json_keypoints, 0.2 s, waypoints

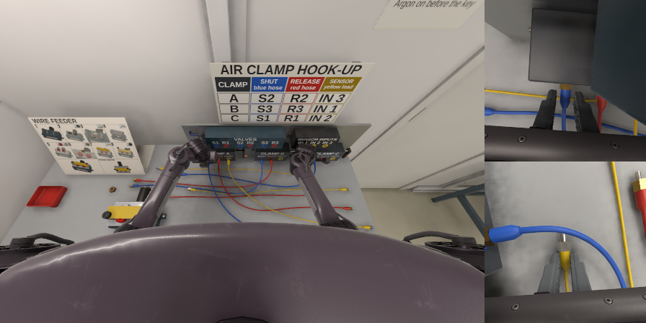R 482 -325 15, -3 -29 -96, -99 11 0, 12. L 525 169 67, 28 0 -96, -1 -100 0, 23. Base. Head 0 60. Camera 122 0 778, 50 0 -87, 0 -100 0
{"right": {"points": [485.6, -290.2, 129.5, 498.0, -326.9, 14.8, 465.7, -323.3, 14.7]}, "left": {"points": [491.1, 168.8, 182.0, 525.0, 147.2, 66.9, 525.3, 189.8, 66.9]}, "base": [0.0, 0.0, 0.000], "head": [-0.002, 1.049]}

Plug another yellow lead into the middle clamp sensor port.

{"right": {"points": [486.6, -273.5, 148.1, 493.1, -309.5, 33.4, 473.3, -307.3, 33.3]}, "left": {"points": [484.1, 175.5, 204.6, 517.4, 153.9, 89.4, 517.8, 196.5, 89.4]}, "base": [-0.4, -0.3, 0.000], "head": [-0.004, 1.046]}
